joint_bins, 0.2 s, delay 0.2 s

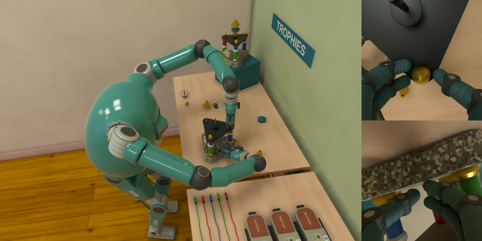R joints 82 36 -70 54 -37 85 -1, 470 -9 58, -56 72 -40, -83 -50 26, 4, tips 0 -11 146, 12 10 147, -12 10 147. L joints 120 48 -90 94 -75 79 155, 499 58 176, 0 1 -100, 8 100 1, 27, tips 0 23 146, 12 -22 146, -12 -22 147. Torso joints 427. Base. Camera 422 -884 1056, -14 74 -66, 99 8 -11

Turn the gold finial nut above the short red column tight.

128 128 128 128 128 128 128 2 128 128 128 128 128 128 128 128 128 128 128 128 128 128 128 125 36 128 123 128 128 132 128 128 132 128 128 128 128 128
